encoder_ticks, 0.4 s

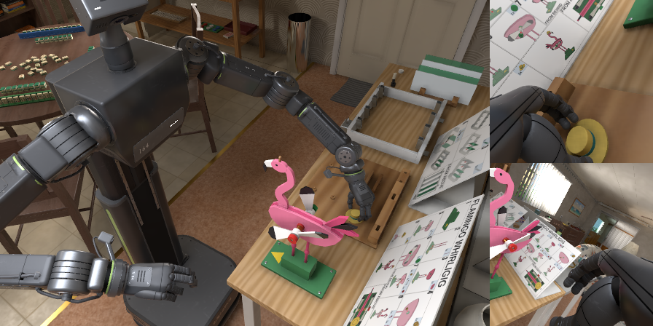R joints -46 69 43 132 94 -34 -6, 413 -280 309, 26 41 -88, 82 38 42, 36, tips 13 15 105, 20 64 106, 5 64 105, -8 34 55, -18 32 50. L joints 52 41 -75 53 95 -31 -34, 612 298 23, 0 0 -100, -85 52 0, 42, tips 12 -12 104, 20 -66 105, 5 -67 105, -8 -34 56, -18 -33 50. Torso joints 827. Base. Camera 733 -494 981, -41 59 -70, 84 53 -4
1522,2836,2533,3552,3122,1662,1983,36,13,15,105,20,64,106,5,64,105,-8,34,55,-18,32,50,2643,2512,1196,2656,3129,1691,1659,42,12,-12,104,20,-66,105,5,-67,105,-8,-34,56,-18,-33,50,827,0,0,2048

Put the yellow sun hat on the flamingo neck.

1522,2836,2533,3552,3123,1662,1983,37,13,15,105,20,64,106,5,64,105,-8,34,55,-18,33,50,2636,2504,1204,2639,3139,1691,1640,41,12,-12,104,20,-66,105,5,-67,105,-8,-34,56,-18,-33,50,827,0,0,2048
